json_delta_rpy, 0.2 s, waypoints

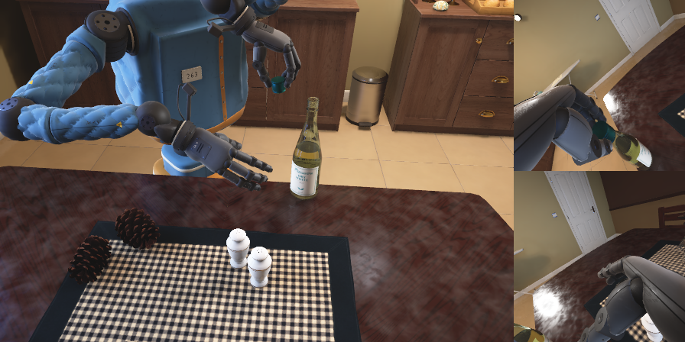R 570 -177 235, 14 81 -57, 99 -17 0, 96, tips 17 -13 122, 29 106 123, 6 107 125, -18 107 121. L 506 -41 357, 10 13 -99, -73 -67 -17, 24, tips 17 -25 124, 25 -67 125, 6 -65 125, -14 -59 121. Camera 1120 -628 739, -61 52 -60, 65 76 1

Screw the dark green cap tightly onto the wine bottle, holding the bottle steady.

{"right": {"position": {"x": -22.2, "y": 88.2, "z": -38.1}, "rotation": {"roll": 0.6, "pitch": 0.0, "yaw": 5.2}, "index": {"index_x": 0.0, "index_y": -0.1, "index_z": 0.0}}, "left": {"position": {"x": 22.0, "y": 66.4, "z": 9.4}, "rotation": {"roll": 1.7, "pitch": -3.1, "yaw": 15.1}, "grip": 0.11, "thumb": {"thumb_x": 4.3, "thumb_y": -27.2, "thumb_z": -9.1}, "index": {"index_x": -1.5, "index_y": 19.1, "index_z": -6.3}, "middle": {"middle_x": 0.0, "middle_y": 9.1, "middle_z": -3.2}, "ring": {"ring_x": 0.4, "ring_y": 0.0, "ring_z": 0.0}}}
